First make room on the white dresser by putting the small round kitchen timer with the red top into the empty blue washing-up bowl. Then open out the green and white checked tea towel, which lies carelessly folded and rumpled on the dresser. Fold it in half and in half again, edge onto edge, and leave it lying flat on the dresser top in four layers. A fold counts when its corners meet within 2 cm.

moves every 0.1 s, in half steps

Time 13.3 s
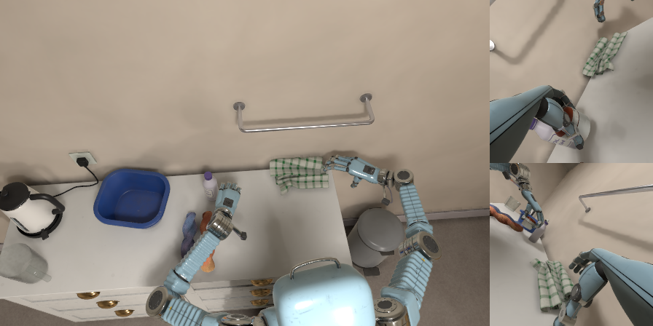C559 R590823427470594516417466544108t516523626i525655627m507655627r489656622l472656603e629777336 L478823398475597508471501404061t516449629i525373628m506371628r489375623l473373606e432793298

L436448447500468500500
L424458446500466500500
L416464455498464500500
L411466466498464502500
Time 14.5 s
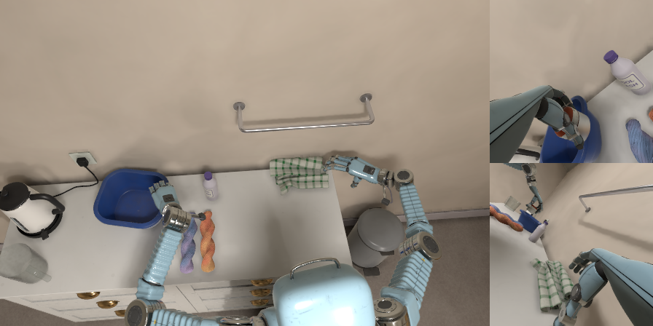C559 R590823427470594516417466544108t516523626i525655627m507655627r489656622l472656603e630777336 L421805390476597491533499406061t516449629i525373628m506371628r489375623l473373606e421781290

L403490540502480502500
L405490541502478502500
L405494543502478502500
L405504541502478502500
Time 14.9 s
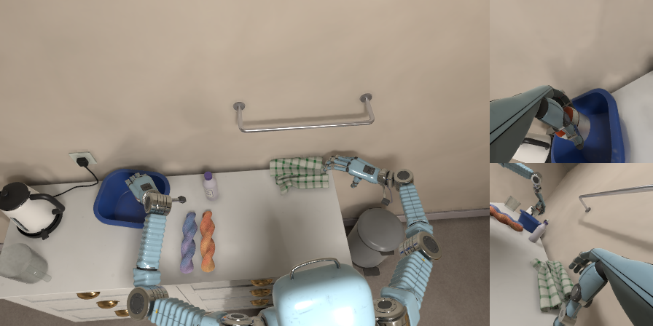C559 R590823427470594516417466544108t516523626i525655627m507655627r489656622l472656603e630777336 L400804399478597487548499412061t516449629i525373628m506371628r489375623l473373606e423778300

L419526535502482502500
L437548527502488502500
L462568516502492502500
L482580508
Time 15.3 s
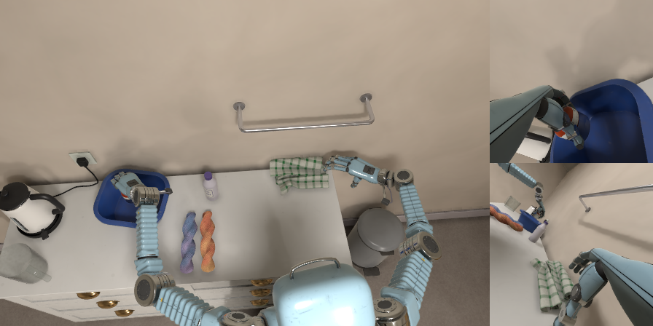C559 R590823427470594516417466544108t516523626i525655627m507655627r489656622l472656603e630777336 L383813406480597484559499419061t516449629i525373628m506371628r489375623l473373606e427778308

L495586503
L500584500
L502574500e516522500
L504562501e514516501
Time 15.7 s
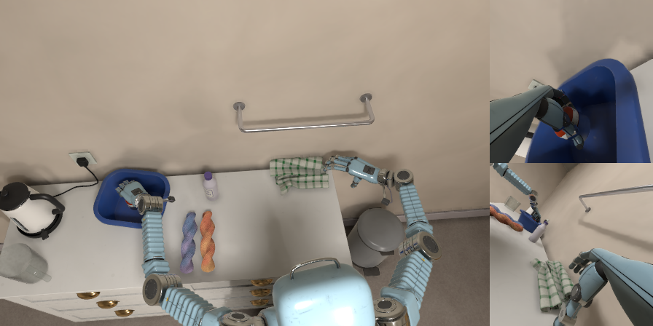C559 R590823427470594516417466544108t516523626i525655627m507655627r489656622l472656603e630777336 L382831406479597484559499419061t516449629i525373628m506371628r489375623l473373606e431784309

L502548500
L502540498
L500530498
R500500498 L502524498
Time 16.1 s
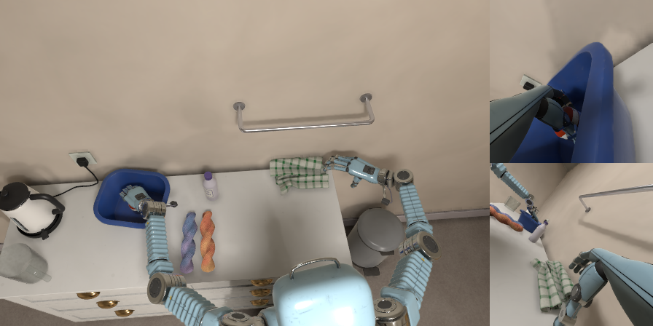C559 R590823427470594516417466544108t516523626i525655627m507655627r489656622l472656603e629777336 L382841406479597484559500419061t516449629i525373628m506371628r489375623l473373606e434787310

L502512500
L500502500
hold
hold
Rt500508501i500488500m500488500r500488500l500494503 L500502500t500496500i500503500m500503500r500501500
